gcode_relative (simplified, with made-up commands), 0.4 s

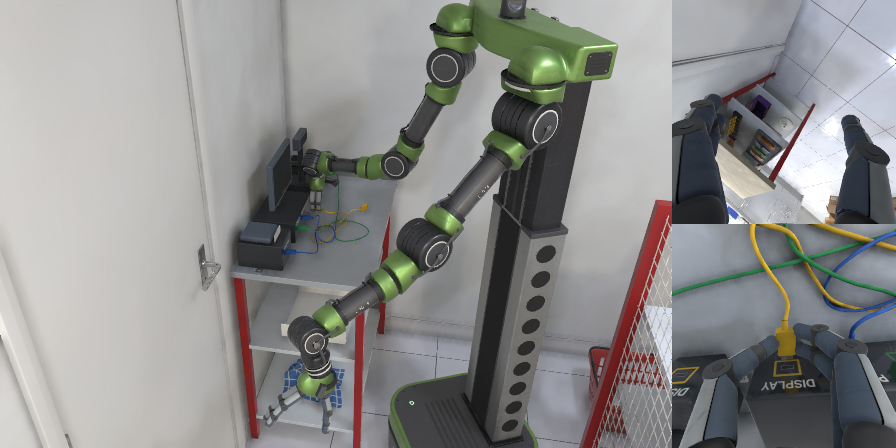R 410 -605 914, 1 1 -100, 42 91 1, 14, tips 0 -14 143, 12 18 146, -12 17 146. L 688 442 951, 45 16 -88, -89 4 -45, 126, tips 0 75 145, 12 -74 147, -12 -74 147. Base. Camera 838 1429 2116, -20 -83 -53, -97 24 0

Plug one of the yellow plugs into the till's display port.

T1 G91 G1 X8.6 Y-5.7 Z0.7 A1.2 B-0.7 C0.6 S0.5
